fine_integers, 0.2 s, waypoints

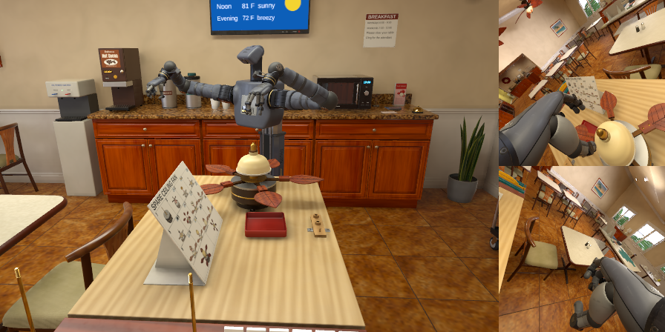R 520 -370 1174, 17 0 -99, 99 1 17, 29, tips 16 16 107, 16 77 108, 6 44 74, -10 40 66, -22 39 59. L 520 372 1176, 17 0 -98, -98 0 -17, 64, tips 15 -7 125, 24 -86 126, 6 -87 126, -10 -40 66, -21 -39 59. Base. Camera 1705 1344 1437, -72 -61 -32, -64 76 -1
51958,-36966,117444,21252,21362,1846,2937,1551,1603,10699,1605,7711,10801,625,4371,7403,-976,4022,6611,-2161,3943,5921,51950,37163,117630,-21297,21297,-1854,6429,1474,-732,12471,2369,-8625,12572,639,-8697,12571,-959,-4013,6557,-2124,-3917,5949,0,0,0

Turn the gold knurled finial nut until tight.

done
